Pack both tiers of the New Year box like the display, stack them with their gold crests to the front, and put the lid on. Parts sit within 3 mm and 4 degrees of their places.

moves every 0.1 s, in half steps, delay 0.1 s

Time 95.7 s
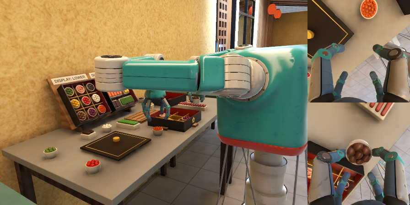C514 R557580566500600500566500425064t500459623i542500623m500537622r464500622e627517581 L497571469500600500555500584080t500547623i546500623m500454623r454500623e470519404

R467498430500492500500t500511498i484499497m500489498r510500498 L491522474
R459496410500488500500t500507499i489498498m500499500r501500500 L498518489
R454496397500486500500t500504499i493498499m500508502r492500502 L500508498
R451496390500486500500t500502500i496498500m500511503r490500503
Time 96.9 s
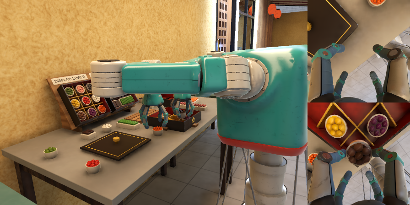C514 R531584511501600499583499444054t500460623i541500623m500528621r472500621e582523561 L495576464500600500555500584080t500547623i546500623m500454623r454500623e469521396

R500510498t500505499i492498499m500507502r493500502
Rt500503500i495498500m500511503r489500503
Rt500501500i498498500m500510502r490500502
Rt500501500i499498500m500508501r492500501
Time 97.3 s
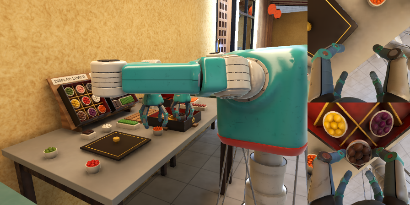C514 R530587510501600499583499444060t500459623i541500623m500532622r468500622e581525561 L495576464500600500555500584080t500547623i546500623m500454623r454500623e469521396

Rt500501500i500498500m500506501r494500501
Rt500502500i498498500m500503500r497500500
R502496500t500505499i492498499m500496499r504500499
Rt500510498i485498497m500489497r511500497
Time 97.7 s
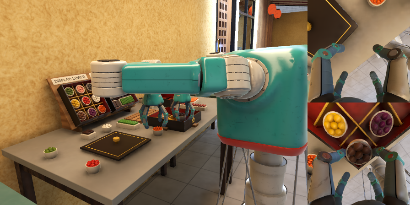C514 R530587510500600499583499444066t500459623i543500623m500539623r462500623e581525561 L495576464500600500555500584080t500547623i546500623m500454623r454500623e469521396

Rt500511498i483498497m500487497r513500497
R502498498t500509499i487498498m500493499r507500499
Rt500505499i492498499m500502501r498500501
Rt500502500i497498500m500509502r491500502
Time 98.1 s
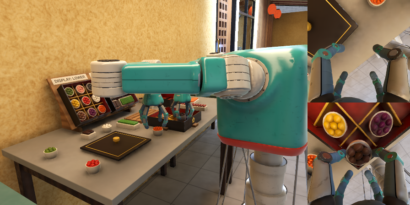C514 R531587510500600499583499444054t500460623i541500623m500528621r473500621e581525561 L495576464500600500555500584080t500547623i546500623m500454623r454500623e469521396

R500508498502498500500t500501500i499498500m500510502r490500502
R498520498t500501500i500498500m500509501r491500501
R498528498t500501500i500498500
R501532496t500503499i495498499m500500499r501500500
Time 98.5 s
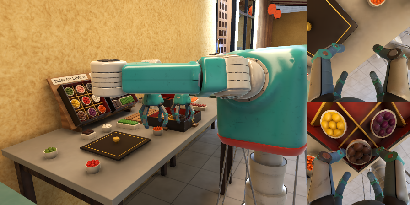C514 R530590510500600500584500445065t500459623i543500623m500538623r463500623e581527560 L495576464500600500555500584080t500547623i546500623m500454623r454500623e469521396

R503530496t500507499i488498499m500493499r508500499
R503522496t500512498i481498497m500485497r515500497
R501512496t500512498i482498497
Rt500508498i488498498m500496499r504500499
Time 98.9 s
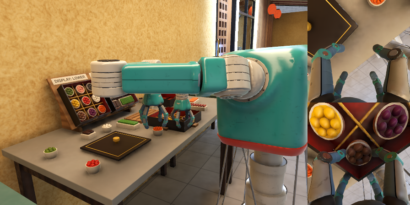C514 R530597510500600500584499445057t500460623i540500623m500530621r471500621e581531560 L495576464500600500555500584080t500547623i546500623m500454623r454500623e469521396

Rt500505499i493498499m500505501r495500501
Rt500503499i496498499m500510502r490500502
Rt500502500i498498500m500507502r493500502
Rt500501500i498499500m500499500r501500500
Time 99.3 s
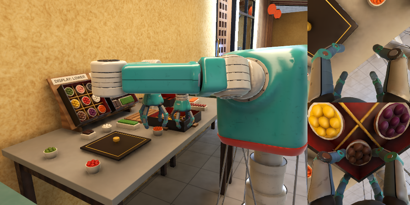C514 R530597509500600500584500445060t500459623i541500623m500533622r468500622e580531559 L495576464500600500555500584080t500547623i546500623m500454623r454500623e469521396

Rt500499500i499500500m500494498r506500498
Rt500499500i501500500m500496498r504500498
Rt500497500i502500500m500500499r500500499
Rt500497500i504500500m500503500r497500500
Rt500493500i507500500m500514502r485500502
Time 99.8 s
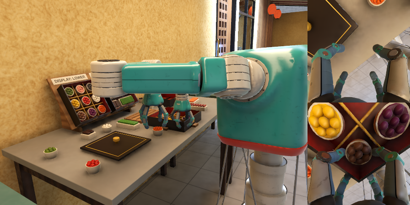C514 R530597510500600500584500445059t500457623i543500623m500530620r471500620e581531559 L495576464500600500555500584080t500547623i546500623m500454623r454500623e469521396

Rt500495500i505500500m500514502r485500502
Rt500499500i501500500m500512502r487500502
Rm500507501r493500501
R502496500t500501500
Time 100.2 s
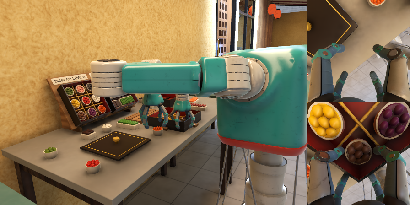C514 R530597509500600500584500445076t500453623i547500623m500543622r457500623e581531559 L495576464500600500555500584080t500547623i546500623m500454623r454500623e469521396

R502486498r498500500
R502474498
R500456498m500501500e500472502
R500442498e500464502
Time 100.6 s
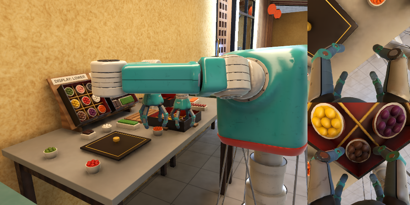C514 R531594510500600500584500445079t500453623i547500623m500546623r454500623e581530560 L495576464500600500555500584080t500547623i546500623m500454623r454500623e469521396

R502448498e503468505
R502464498
R500480498
R500490498
